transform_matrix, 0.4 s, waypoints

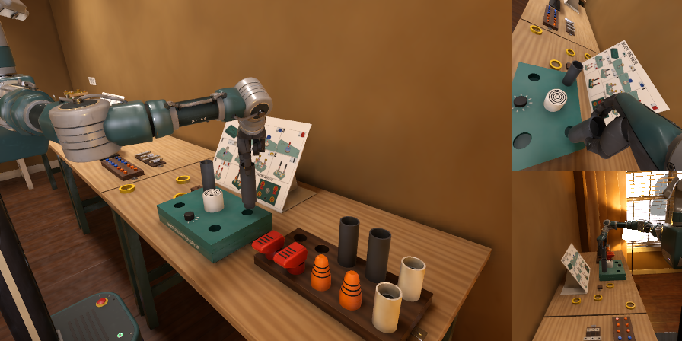R 472 -511 202, 0 0 -100, 58 81 0, 35, tips 15 20 124, 24 69 125, 7 69 125, -10 42 56, -22 42 51. Base. Camera -3 -1101 498, 60 70 -37, 74 -67 -5
matrix: -0.815 0.580 0.002 0.472 0.580 0.815 -0.003 -0.511 -0.003 -0.001 -1.000 0.202; gripper: 0.035; thumb: 0.015 0.020 0.124; index: 0.024 0.069 0.125; middle: 0.007 0.069 0.125; ring: -0.010 0.042 0.056; little: -0.022 0.042 0.051
base: 0.000 0.000 0.000

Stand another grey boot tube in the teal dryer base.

matrix: -0.866 0.499 0.002 0.470 0.499 0.866 0.000 -0.498 -0.002 0.001 -1.000 0.193; gripper: 0.020; thumb: 0.017 0.040 0.120; index: 0.023 0.059 0.123; middle: 0.006 0.059 0.122; ring: -0.011 0.042 0.056; little: -0.021 0.042 0.051
